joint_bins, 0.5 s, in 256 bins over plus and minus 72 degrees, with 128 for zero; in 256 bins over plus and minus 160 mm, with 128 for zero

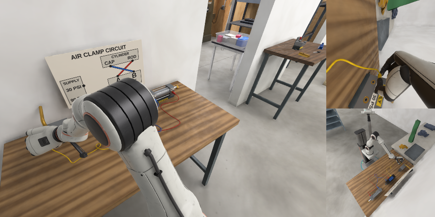R joints -16 21 112 -55 -31 -12, 727 267 961, 81 0 -58, 0 100 -1, 1, tips 24 50 155, 26 80 157, 9 64 90, -14 61 80, -31 60 72. Torso joints 480. Base. Camera 12 107 1558, 63 -45 -63, -58 -81 0

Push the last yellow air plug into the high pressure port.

128 128 129 128 128 128 0 128 128 128 128 128 128 128 128 130 128 127 129 128 128 129 128 128 128 128
